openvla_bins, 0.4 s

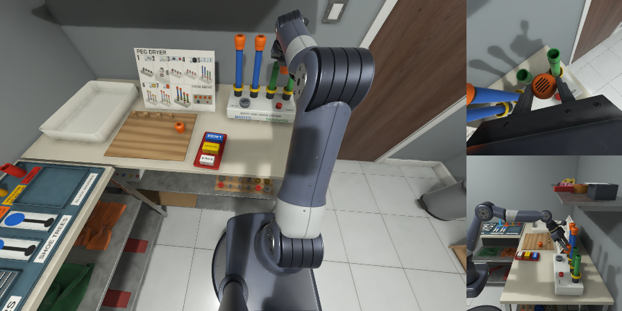R 229 -394 697, 28 -5 96, 90 36 -24, 46. Base. Head 0 56. Camera 643, 0 -56 -83

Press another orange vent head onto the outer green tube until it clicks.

173 95 131 127 145 156 84 128 128 128 128 128
